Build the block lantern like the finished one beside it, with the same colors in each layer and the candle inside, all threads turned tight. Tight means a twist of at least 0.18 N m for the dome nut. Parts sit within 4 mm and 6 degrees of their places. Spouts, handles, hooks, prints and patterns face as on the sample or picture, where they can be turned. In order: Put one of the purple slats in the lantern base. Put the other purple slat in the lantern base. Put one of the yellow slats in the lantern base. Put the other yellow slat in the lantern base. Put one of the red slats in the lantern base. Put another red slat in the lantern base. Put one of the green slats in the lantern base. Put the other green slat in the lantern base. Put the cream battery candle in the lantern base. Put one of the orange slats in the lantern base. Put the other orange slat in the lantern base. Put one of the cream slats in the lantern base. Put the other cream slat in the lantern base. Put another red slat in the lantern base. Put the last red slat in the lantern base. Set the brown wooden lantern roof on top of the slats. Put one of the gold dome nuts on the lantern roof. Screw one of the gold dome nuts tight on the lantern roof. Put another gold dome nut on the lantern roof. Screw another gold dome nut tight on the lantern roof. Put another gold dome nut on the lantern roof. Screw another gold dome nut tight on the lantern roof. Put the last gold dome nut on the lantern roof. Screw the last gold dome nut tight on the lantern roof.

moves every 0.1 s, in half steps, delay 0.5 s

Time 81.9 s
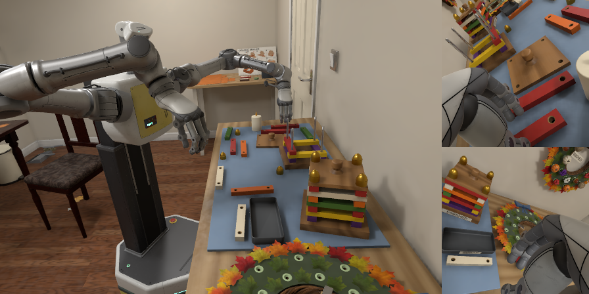C525 R475576416501600500579499438030t515527634i525573635m507574635r489574632e372531403 L567626590500600500502500600032t515473634i525425636m507425635r488425631e504558668

hold
hold
R499498503
hold
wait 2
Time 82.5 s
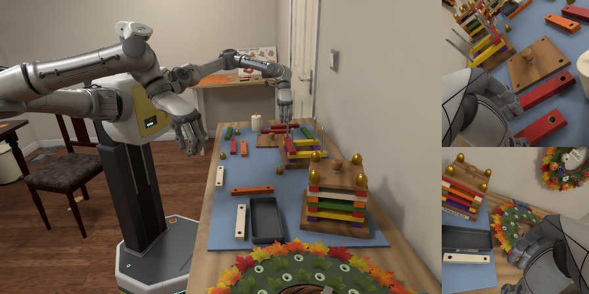C525 R474576414500600500579500438030t515527634i525573635m507574635r489574632e370531403 L567626590500600500502500600032t515473634i525425636m507425635r488425631e504558668

L496510499499502498500
L494522500
L494528502500502500500
L496528501t500498500i500503500m500502500r500502500
L498526501t501495500i500506500m500505500r500505500
L498522501t501495500i500507500r500505500
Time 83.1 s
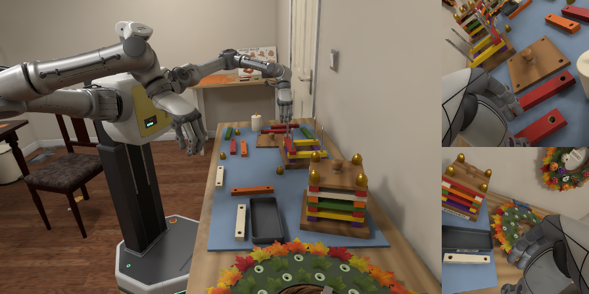C525 R474576415500600500579500438030t515527634i525573635m507574635r489574632e370531403 L567626590500600500502500600032t515473634i525425636m507425635r488425631e504559668

L497512499t501496500i500507499m500505500r500505500
Lt500501500m500505500r500505500
Li500501500m500505500r500505500
Lm500505500r500505500
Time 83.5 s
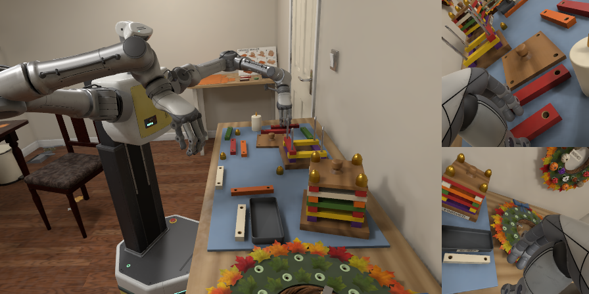C525 R474576415500600500579500438030t515527634i525573635m507574635r489574632e370531403 L567633590500600500503500600030t515472634i525427636m507426635r488426631e504562668

Lt501493498i499503499m500500499r500505500
Lt502484496i499507497m499501498r500502499
L499496503t502477494i498511497m499504498r500504499
L498482501t502477493i499512496m500505498
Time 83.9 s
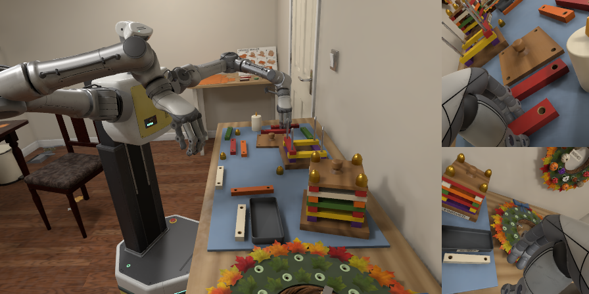C525 R474576415500600500579500438030t515527634i525573635m507574635r489574632e370531403 L567635590500600500503500600022t515471634i525433636m507433635r488433632e504563668

L499466496t502479494r501504498
L501444478500492500500t502479494m500506498r501505498
L506430457500480500500t502479493i498512496
R497500499 L510428439500470500500t502479493m499505498r500504498
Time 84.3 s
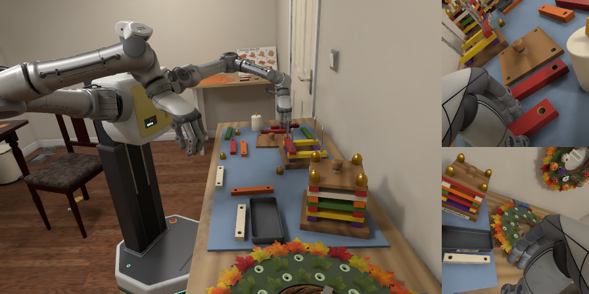C525 R474576415500600500579500438030t515527634i525573635m507574635r489574632e370531403 L567635590500600500503500600020t515469634i525433635m506433635r488435632e504562668

L513436429500464500500t502479493
L513444425499462498500t502479493
L513450425499462498500t502479493r500503499
L512456428497460499500t502479493e534502464
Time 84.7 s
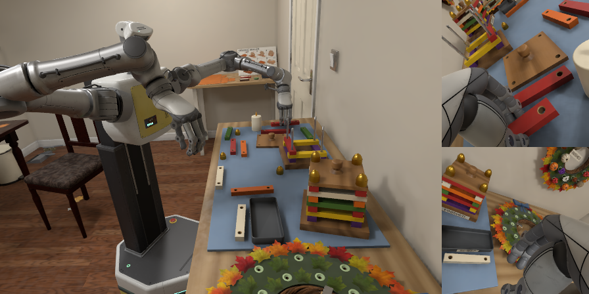C525 R474576415500600500579500438030t515527634i525573635m507574635r489574632e370531403 L567626587500600500499500600019t515469634i525434635m507434635r489435632e505559667

L513460429497460499500t501479493
L512462432499462498500t501479494
L510466433499462498500t501479494
L512468432499460498500t501479494
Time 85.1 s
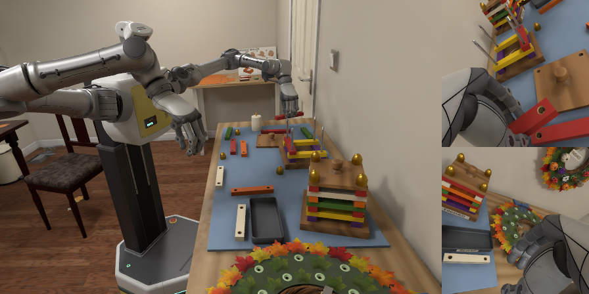C525 R474577415500600500579500438030t515527634i525573635m507574635r489574632e370531403 L570614572500600501473499596019t515469634i525434635m506434635r489435631e510559662

L512468432500460500500t501479493
L512470432500460500500t501479493
L512472432499462498500t501479493
L513470429499462498500t501479493
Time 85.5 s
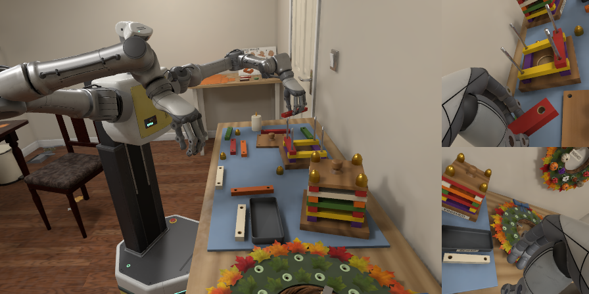C525 R474576415500600499579500438030t515527634i525573635m507574635r489574632e370531403 L574605557500600500446500584019t515469634i525434635m506434635r489435631e517560653

L513470429500460500500t501479494
L512472428500460500500t501479494
L513472423499462498500t501479494
L515474418499462498500t501479493
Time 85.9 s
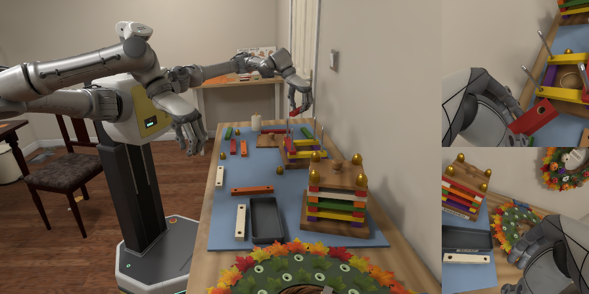C525 R474577414500600499579500438030t515527634i525573635m507574635r489574632e370531403 L577599542500600500424499565019t515469634i525434635m506434635r489435631e527563639

L516474415502462499500t501479493e520482378
L515478414502464499500t501479493
L515482418499470498500t501479494
L512494438499480498500t500479494
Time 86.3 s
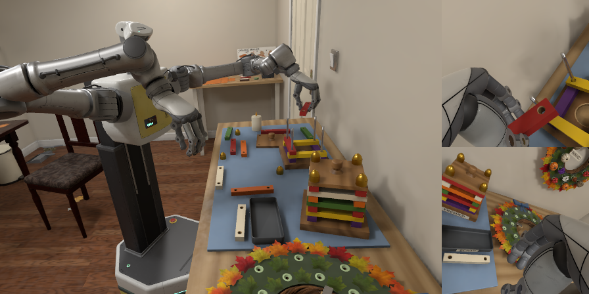C525 R474577414500600499579500438030t515527634i525573635m507574635r489574632e370531403 L580593526500600500408500540019t515469634i525434635m506434635r489435631e534563618

L506504464500490500500t500479494
L502506487t500479493
Lt500479493
Lt500479493
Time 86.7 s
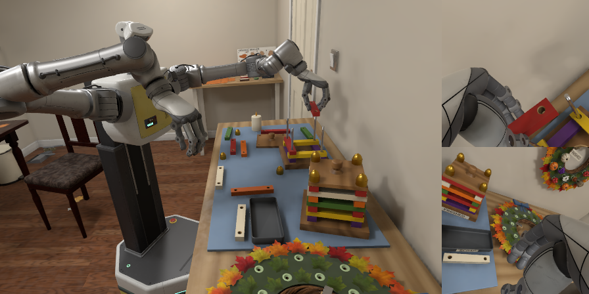C525 R474577414500600500579500438030t515527634i525573635m507574635r489574632e370531403 L583588510500600500401500516019t515469634i525434635m506434635r489435631e537560599

L499498503499500498500t500479493
Lt500479494
Lt500479494
L499500504t500479494
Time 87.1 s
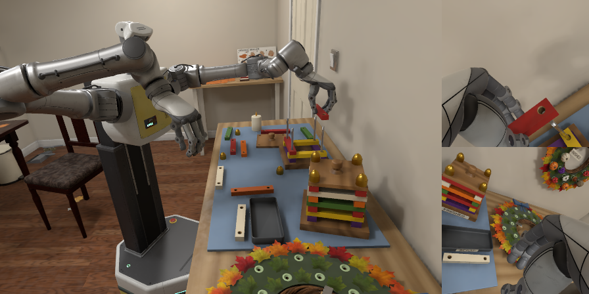C525 R474577414500600500579500438030t515527634i525573635m507574635r489574632e370531403 L585588500499600500400499506019t515469634i525434635m506434635r489435631e537559586

Lt500479493
L500498506t500479493m501504499
L501498508t500479493
Lt500479493
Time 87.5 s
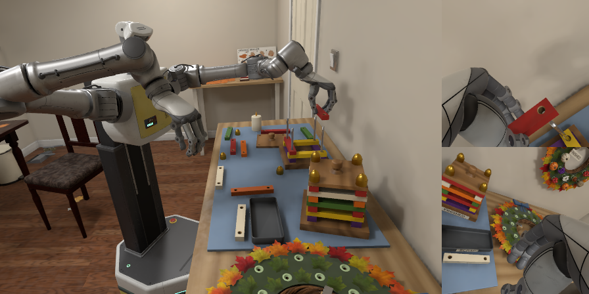C525 R474577414500600500579500438030t515527634i525573635m507574635r489574632e370531403 L585588500500600500400500506019t515469634i525434635m506434635r489435631e537559586

Lt500479493
Lt500479493
Lt500480493
L499502503t500480494
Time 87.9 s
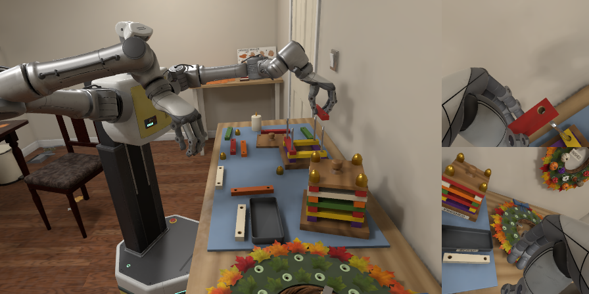C525 R474577414500600500579500438030t515527634i525573635m507574635r489574632e370531403 L585588500500600500400500506019t515469634i525434635m506434635r489435631e537560587

L499512503500504500500t500479494
L499522503500506500500t500479494
L499528504t500479493
L499528503t500479493
L499522503t500479493
